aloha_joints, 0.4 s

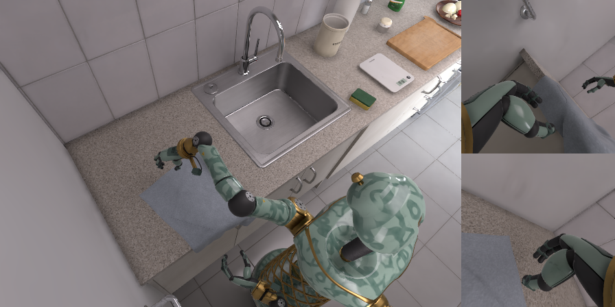R joints 133 14 -98 81 -93 70 117, 307 -549 1007, 8 -8 -99, 73 -67 12, 35, tips 13 15 104, 18 63 105, 4 63 105. L joints 67 10 77 108 -41 28 23, 280 -207 875, -38 -92 5, -92 38 10, 42, tips 13 -13 105, 17 -67 105, 4 -67 105. Torso joints 563. Camera 453 -81 1867, -35 -39 -85, -80 60 5
[1.174, 0.166, 1.336, 1.881, -0.710, 0.496, 0.393, 0.52, 0.013, -0.013, 0.105, 0.017, -0.067, 0.105, 0.004, -0.067, 0.105, 2.316, 0.251, -1.717, 1.415, -1.623, 1.214, 2.038, 0.44, 0.013, 0.015, 0.104, 0.018, 0.063, 0.105, 0.004, 0.063, 0.105, 0.563]

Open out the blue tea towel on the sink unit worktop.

[1.120, 0.158, 1.384, 1.838, -0.579, 0.454, 0.531, 0.51, 0.013, -0.013, 0.105, 0.018, -0.067, 0.105, 0.003, -0.067, 0.105, 2.260, 0.261, -1.659, 1.341, -1.613, 1.204, 2.093, 0.44, 0.013, 0.015, 0.105, 0.018, 0.063, 0.105, 0.004, 0.063, 0.105, 0.563]
